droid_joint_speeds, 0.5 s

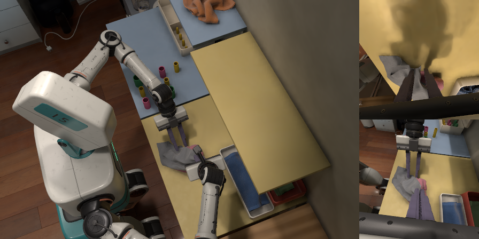R joints 98 52 -102 115 113 -50 -35, 417 -62 151, 2 61 -79, 100 -3 0, 3. L joints 75 50 -95 118 -95 51 -23, 384 66 28, 3 -51 -86, 100 5 0, 28. Torso joints 303. Base. Camera 267 -600 1515, 9 46 -88, 93 -35 -9

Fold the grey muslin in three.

[0.00, 0.00, 0.00, 0.00, 0.00, 0.00, 0.00, 1.00, -0.01, -0.02, -0.06, -0.04, 0.00, -0.08, -0.06, 0.78, 0.000, 0.000, 0.000, 0.000]
